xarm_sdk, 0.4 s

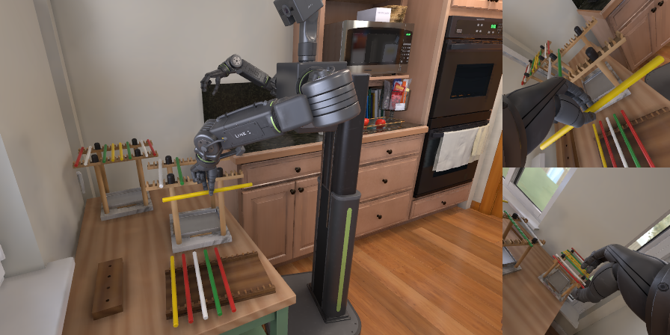R 392 -389 491, 34 18 -92, 81 44 39, 38, tips 12 13 105, 20 64 106, 5 65 106, -8 34 56, -18 33 50. L 425 258 265, -1 5 -100, -29 96 5, 7, tips 12 -30 105, 20 -49 106, 6 -50 105, -8 -35 47, -18 -35 43. Base. Camera 423 1023 614, -15 -93 -35, -99 17 -2
right.set_servo_cartesian([392.3, -389.1, 491.4, 157.2, 0.0, 118.6])
right.set_gripper_position(406)
right.move_thumb(12.1, 13.4, 104.7)
right.move_index(20.5, 64.3, 105.9)
right.move_middle(5.5, 64.6, 105.5)
right.move_ring(-8.0, 34.0, 55.6)
right.move_little(-17.6, 32.5, 50.2)
left.set_servo_cartesian([424.8, 258.1, 265.4, 177.1, 0.4, -163.4])
left.set_gripper_position(73)
left.move_thumb(12.4, -29.8, 104.7)
left.move_index(20.1, -49.1, 105.6)
left.move_middle(5.7, -49.6, 104.9)
left.move_ring(-8.4, -35.0, 47.2)
left.move_little(-18.4, -35.4, 42.8)
base.move(0.0, 0.0, 0.0)

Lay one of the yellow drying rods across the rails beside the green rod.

right.set_servo_cartesian([392.3, -389.3, 491.4, 157.2, 0.0, 118.6])
right.set_gripper_position(405)
right.move_thumb(12.2, 13.0, 104.7)
right.move_index(20.4, 63.9, 105.9)
right.move_middle(5.4, 64.7, 105.5)
right.move_ring(-8.0, 34.0, 55.7)
right.move_little(-17.4, 32.5, 50.3)
left.set_servo_cartesian([451.0, 202.1, 334.0, 173.8, 0.1, -201.1])
left.set_gripper_position(0)
left.move_thumb(14.5, -46.8, 98.5)
left.move_index(18.5, -41.1, 102.9)
left.move_middle(5.4, -43.1, 101.9)
left.move_ring(-8.4, -35.1, 47.0)
left.move_little(-18.1, -35.4, 42.8)
base.move(0.0, 0.1, 0.0)
